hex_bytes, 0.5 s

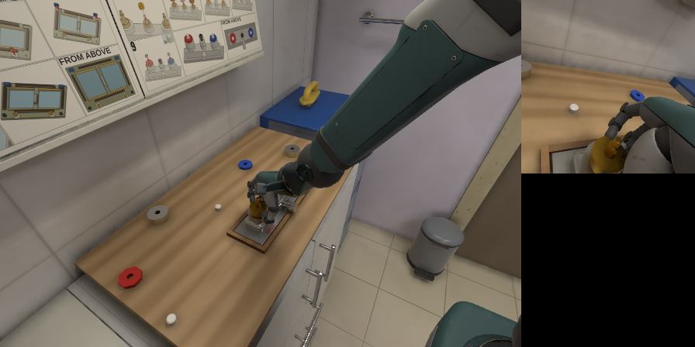R -14 444 438, -29 95 -9, -27 0 96, 19, tips 11 24 106, 24 72 109, 6 44 65. Base. Camera 553, -1 61 80, 100 2 0

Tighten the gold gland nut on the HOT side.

81D80E7FB6FDA9EA54F248187FB80A80080080080080D7E8800800800
